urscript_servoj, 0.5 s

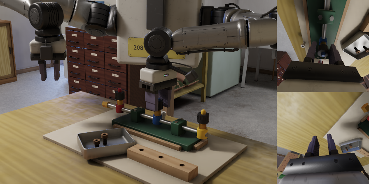R joints 125 54 -124 126 -76 75 -135, 410 -251 156, 0 0 -100, -33 95 0, 26. L joints 95 30 -98 120 -89 83 147, 413 72 96, 0 0 -100, 84 -54 0, 38. Torso joints 563. Base. Camera 1335 248 417, -93 -23 -29, -24 97 0
servoj([2.1808, 0.9477, -2.1604, 2.2064, -1.3331, 1.3164, -2.3489]) # right
rq_move(183) # right
servoj([1.6662, 0.5244, -1.7165, 2.0921, -1.5478, 1.4430, 2.5665]) # left
rq_move(153) # left
set_torso([0.563])
set_base([0.000, 0.000, 0.0000])

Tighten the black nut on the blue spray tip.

servoj([2.1807, 0.9476, -2.1602, 2.2072, -1.3333, 1.3161, -2.3480]) # right
servoj([1.6658, 0.5250, -1.7163, 2.0931, -1.5480, 1.4434, 2.5670]) # left
rq_move(255) # left
set_base([0.000, 0.000, -0.0001])
